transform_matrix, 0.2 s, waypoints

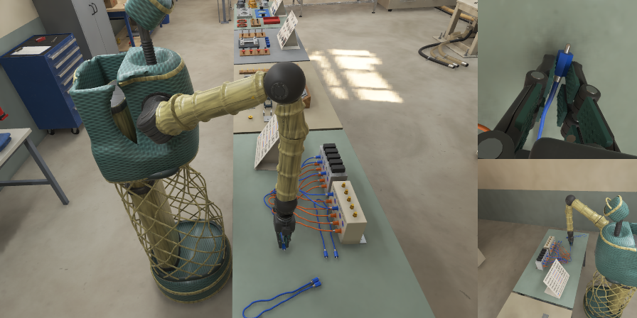R 515 -469 44, -1 -7 -100, -100 3 1, 14. Base. Camera 307 -1196 1141, 4 76 -65, 99 -10 -5
matrix: -0.033 -0.999 -0.012 0.515 -0.997 0.034 -0.065 -0.469 0.065 0.010 -0.998 0.044; gripper: 0.014
base: 0.000 0.000 0.000

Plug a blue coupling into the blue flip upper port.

matrix: 0.073 -0.997 -0.005 0.516 -0.995 -0.073 -0.067 -0.461 0.067 0.010 -0.998 0.097; gripper: 0.000
